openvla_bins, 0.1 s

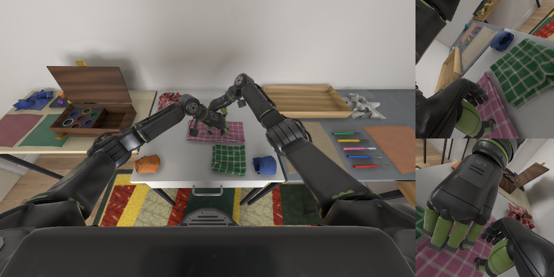R 46 -96 721, 0 63 78, -100 -1 0, 40, tips 15 19 125, 21 74 125, 4 75 125, -12 75 121, -27 77 109. L 42 -26 670, 3 43 90, -100 1 3, 40, tips 15 -20 124, 21 -74 125, 4 -75 125, -12 -75 121, -27 -77 109. Base. Head 0 55. Camera 1363, 0 -57 -82

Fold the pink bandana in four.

127 131 132 128 128 128 107 128 128 128 128 128 128 128 128 128 128 128 128 128 128 128 128 131 132 128 128 128 106 128 128 128 128 128 128 128 128 128 128 128 128 128 128 128 128 128 128 128 128
